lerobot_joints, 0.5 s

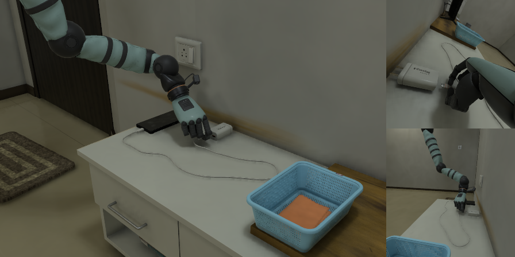R joints 14 16 59 68 -44 34, 372 -298 10, 12 -11 -99, -29 -95 7, 0, tips 15 35 108, 22 54 110, 5 45 63, -12 43 56, -28 40 51. Torso joints 9. Base. Camera -379 -1063 568, 62 66 -44, 72 -69 -2
{"j1.pos": 13.6, "j2.pos": 15.6, "j3.pos": 59.5, "j4.pos": 67.8, "j5.pos": -44.3, "j6.pos": 33.8, "grip.pos": 0, "thumb_x.pos": 14.9, "thumb_y.pos": 35.4, "thumb_z.pos": 108.1, "index_x.pos": 21.5, "index_y.pos": 54.4, "index_z.pos": 110.2, "middle_x.pos": 5.0, "middle_y.pos": 44.6, "middle_z.pos": 62.8, "ring_x.pos": -11.8, "ring_y.pos": 43.3, "ring_z.pos": 55.7, "little_x.pos": -27.7, "little_y.pos": 39.9, "little_z.pos": 50.9, "t1.pos": 9.2, "forward.pos": 0.0, "left.pos": 0.0, "turn_left.pos": 0.0}

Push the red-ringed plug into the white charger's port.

{"j1.pos": 12.4, "j2.pos": 17.4, "j3.pos": 54.8, "j4.pos": 67.6, "j5.pos": -41.9, "j6.pos": 39.5, "grip.pos": 0, "thumb_x.pos": 17.6, "thumb_y.pos": 44.6, "thumb_z.pos": 104.7, "index_x.pos": 20.5, "index_y.pos": 43.2, "index_z.pos": 102.1, "middle_x.pos": 5.0, "middle_y.pos": 44.6, "middle_z.pos": 63.1, "ring_x.pos": -11.6, "ring_y.pos": 42.8, "ring_z.pos": 55.9, "little_x.pos": -27.4, "little_y.pos": 39.6, "little_z.pos": 50.9, "t1.pos": 9.2, "forward.pos": 0.0, "left.pos": 0.2, "turn_left.pos": 0.0}
